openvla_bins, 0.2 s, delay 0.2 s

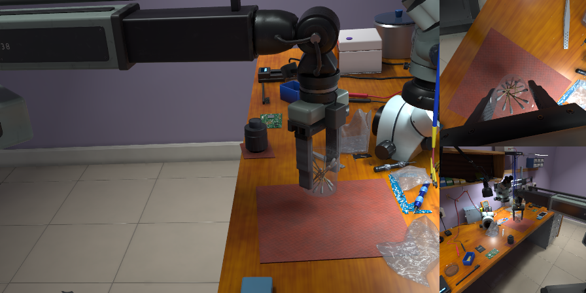R 178 47 1057, 8 90 43, 71 -36 60, 66. Camera 1327, -9 -90 -42

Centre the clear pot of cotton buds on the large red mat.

129 131 121 128 128 128 148
